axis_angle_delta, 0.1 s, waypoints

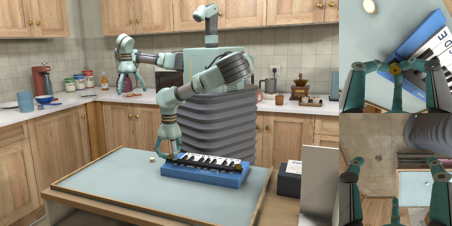R 374 -253 277, 0 0 -100, 0 100 0, 142, tips 0 -82 147, 71 41 147, -71 41 147. L 436 216 60, 0 0 -100, -98 -22 0, 19, tips 0 17 131, 12 -14 131, -17 -2 131. Base. Camera 1024 1130 505, -53 -82 -23, -83 55 -4

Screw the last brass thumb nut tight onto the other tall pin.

right position: 0.0 0.0 0.0
left position: 0.1 0.0 0.1; rotation: 0.00 0.00 -1.00 13.6; gripper: 0.4; thumb: 0.0 -0.7 -0.4; index: -0.5 1.6 -0.8; middle: 1.5 -0.7 -0.6
base: 0.0 0.0 0.0
